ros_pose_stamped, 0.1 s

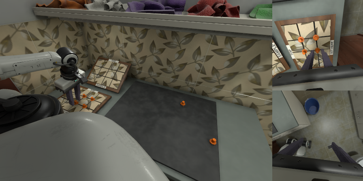R 419 -336 219, 0 0 -100, 0 -100 0, 128. L 117 649 38, -13 21 -97, -84 -54 0, 32. Base. Head 56 38. Camera 118 72 478, 44 65 -62, 83 -56 0
right_pose: {position: {x: 0.4193, y: -0.3360, z: 0.2194}, orientation: {x: -1.000, y: 0.001, z: 0.000, w: 0.000}}
right_gripper: {position: 0.1280}
left_pose: {position: {x: 0.1170, y: 0.6489, z: 0.0381}, orientation: {x: -0.870, y: 0.478, z: 0.107, w: 0.061}}
left_gripper: {position: 0.0319}
base: {forward: 0.0000, left: 0.0000, turn_left: 0.000}
head: {pan: 0.978, tilt: 0.663}

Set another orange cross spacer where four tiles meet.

left_pose: {position: {x: 0.1170, y: 0.6489, z: 0.0421}, orientation: {x: -0.870, y: 0.478, z: 0.107, w: 0.061}}
base: {forward: -0.0001, left: 0.0000, turn_left: 0.000}
